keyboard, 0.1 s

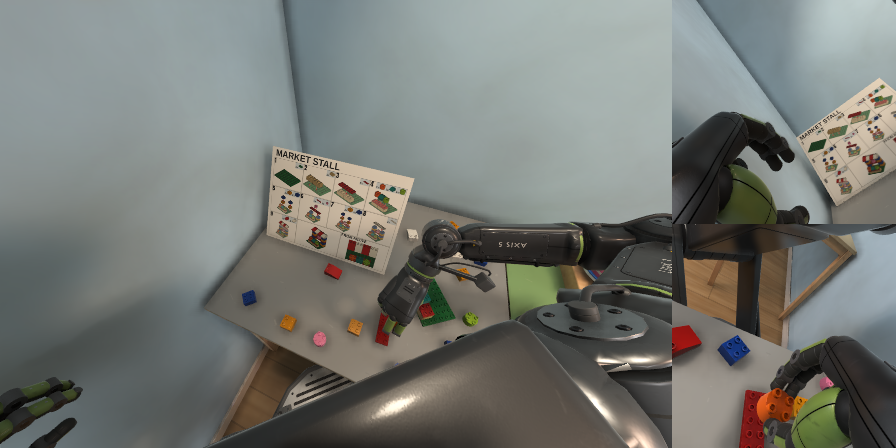R 143 544 160, -1 100 -1, -63 -1 -78, 23, tips 15 29 124, 24 67 125, 7 67 125, -10 41 57, -22 41 52. L -344 366 -5, 33 64 69, -29 77 -57, 42, tips 15 -18 124, 24 -76 126, 6 -75 125, -10 -40 66, -21 -39 59. Base. Head -19 51. Camera 637, 0 77 63, 100 0 0

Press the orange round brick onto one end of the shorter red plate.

R> d14 r4 w17 e7 x15
